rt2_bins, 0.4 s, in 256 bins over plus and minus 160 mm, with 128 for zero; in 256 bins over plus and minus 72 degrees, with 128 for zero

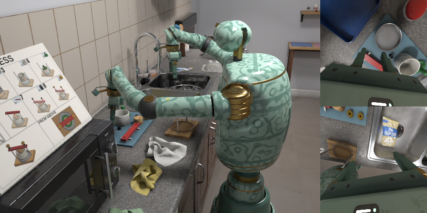R 412 -257 237, 0 1 -100, 36 -93 0, 110. L 623 112 117, 14 7 -99, 41 -91 -1, 44. Base. Camera 59 1314 726, 24 -89 -39, -97 -25 -4

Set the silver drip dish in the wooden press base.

0 128 128 128 128 128 128 0 149 140 106 129 127 132 162 128 128 128
